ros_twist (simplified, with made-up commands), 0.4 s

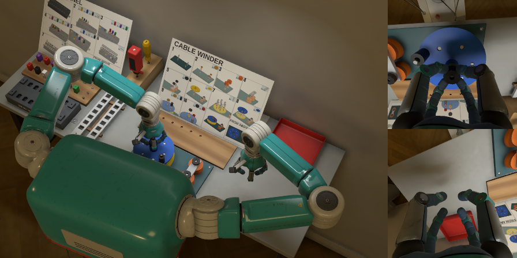R 332 -320 186, 0 -1 -100, 95 30 -1, 30, tips 0 -22 123, 22 0 123, 0 22 123, -22 0 123. L 358 48 118, -1 0 -100, -56 83 1, 24, tips 0 18 122, 18 0 122, 0 -19 122, -19 0 123. Base. Camera -544 -460 1675, 53 21 -82, 37 -93 1

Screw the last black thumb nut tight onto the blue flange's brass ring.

right_twist: {linear: {x: 0.000, y: 0.000, z: 0.000}, angular: {x: 0.00, y: 0.00, z: 0.00}}
right_gripper: {position: 0.030}
right_thumb: {thumb_x: 0.000, thumb_y: 0.000, thumb_z: 0.000}
right_index: {index_x: 0.000, index_y: 0.000, index_z: 0.000}
right_middle: {middle_x: 0.000, middle_y: 0.000, middle_z: 0.000}
right_ring: {ring_x: 0.000, ring_y: 0.000, ring_z: 0.000}
left_twist: {linear: {x: 0.001, y: 0.001, z: 0.001}, angular: {x: -0.02, y: 0.01, z: -0.87}}
left_gripper: {position: 0.031}
left_thumb: {thumb_x: 0.000, thumb_y: 0.022, thumb_z: 0.005}
left_index: {index_x: 0.028, index_y: 0.000, index_z: 0.007}
left_middle: {middle_x: 0.000, middle_y: -0.027, middle_z: 0.006}
left_ring: {ring_x: -0.031, ring_y: 0.000, ring_z: 0.006}
cmd_vel: {linear: {x: 0.000, y: 0.000}, angular: {z: 0.000}}
